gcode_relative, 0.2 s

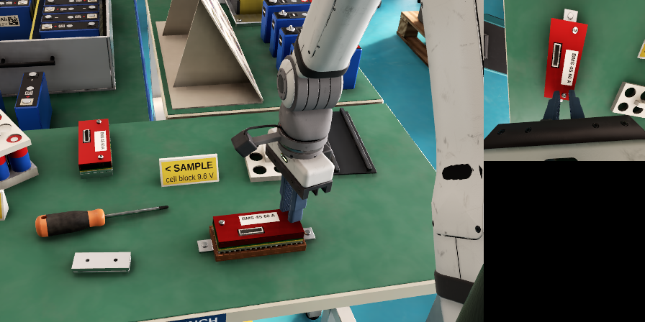R 499 83 52, 0 0 -100, 92 40 0, 15. Camera -110 209 630, 78 -6 -62, -4 -100 5

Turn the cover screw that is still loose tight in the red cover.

G91 G1 X0.1 Y0.1 Z-0.2 A-0.5 B-0.2 C25.7 S15.3
